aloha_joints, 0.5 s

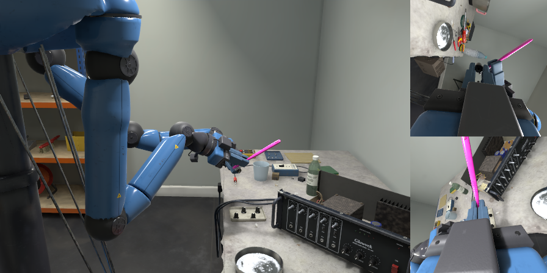R joints -11 -15 138 -34 -71 64, 483 -255 1016, 80 -38 -47, -59 -65 -48, 5. L joints -24 35 54 80 -90 4, 496 -211 980, -40 -90 -17, 1 -19 98, 18. Torso joints 673. Base. Camera -277 -909 1393, 65 71 -28, 74 -67 0
[-0.420, 0.611, 0.943, 1.396, -1.571, 0.070, 0.19, -0.196, -0.255, 2.411, -0.589, -1.232, 1.125, 0.06, 0.673, 0.000, 0.000, 0.000]

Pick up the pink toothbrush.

[-0.420, 0.616, 0.937, 1.394, -1.574, -0.895, 0.00, -0.155, -0.201, 2.420, -0.484, -1.357, 1.033, 0.00, 0.673, 0.000, 0.000, 0.000]
